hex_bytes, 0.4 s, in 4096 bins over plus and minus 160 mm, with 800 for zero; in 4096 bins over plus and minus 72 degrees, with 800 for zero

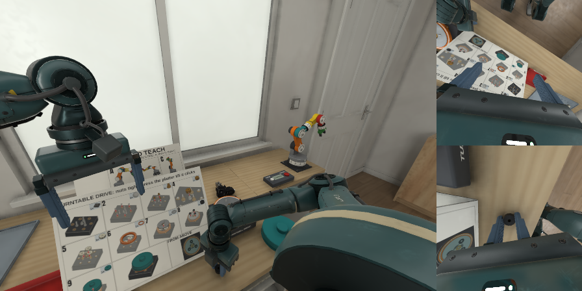R 2 559 308, 0 100 0, 77 0 -64, 24. L -210 218 234, 0 100 0, -74 0 -68, 110. Base. Camera 574, 0 40 91, 100 0 0

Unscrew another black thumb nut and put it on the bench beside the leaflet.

800800800800800800AC0800800800800800800000800800800
